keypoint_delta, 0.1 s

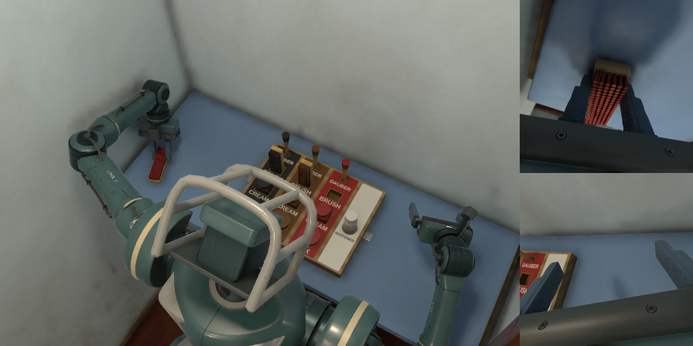R 349 1242 647, 5 55 84, 97 19 -18, 110. L -387 1351 926, -8 90 -42, 98 0 -19, 33. Base. Camera 1369, -6 84 53, 100 7 0

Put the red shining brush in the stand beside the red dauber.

L504490497491502506514502502 B500500500
